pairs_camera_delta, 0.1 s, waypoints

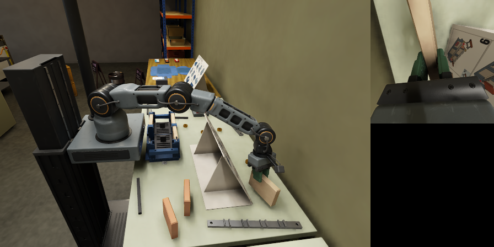R 305 214 801, 7 94 34, -90 20 -38, 22. Base. Camera 682, 2 -86 -51

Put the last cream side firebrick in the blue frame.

position x=-4 y=-60 z=-35 rotation rx=+0.4 ry=+0.1 rz=-0.1 grip=-21 | base forward=+0 left=+0 turn_left=+0.0
